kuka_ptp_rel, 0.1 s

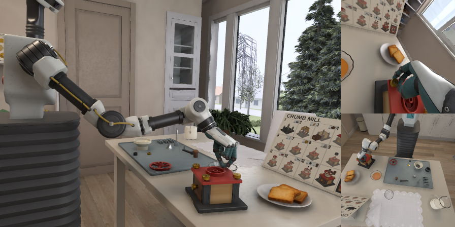R joints 43 18 61 -10 -73 41, 616 -467 861, 1 -1 -100, 66 -75 1, 0, tips 5 43 120, 27 60 126, 5 49 121, -10 43 56, -22 42 51. Torso joints 327. Base. Camera 68 -1126 1143, 44 89 -12, 90 -44 3

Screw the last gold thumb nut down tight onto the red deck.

GRIP(0.4)
SET_thumb({thumb_x -1.0, thumb_y -5.1, thumb_z 3.2})
SET_index({index_x 0.2, index_y 2.5, index_z 1.0})
SET_middle({middle_x -0.1, middle_y 3.7, middle_z 2.2})
SET_ring({ring_x 0.2, ring_y -0.2, ring_z 1.2})
SET_little({little_x -0.4, little_y -1.0, little_z 1.1})
